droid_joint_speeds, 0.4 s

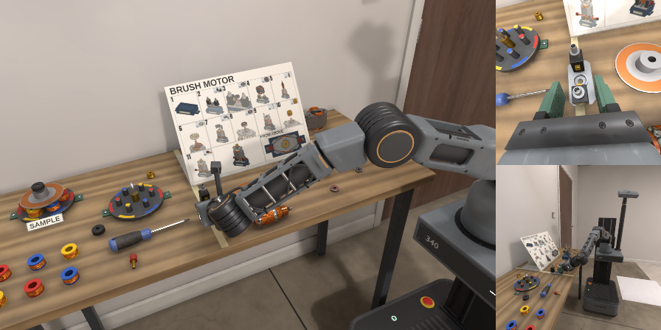R joints 18 64 61 -72 58 -67, 627 -349 47, 2 -86 -52, -100 -2 1, 50. Torso joints 433. Base. Camera 777 345 634, -29 -78 -56, -92 39 -6

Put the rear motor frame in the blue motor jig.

[0.00, 0.00, 0.00, 0.00, 0.00, 0.00, 0.97, 0.000, 0.000, 0.000, 0.000]
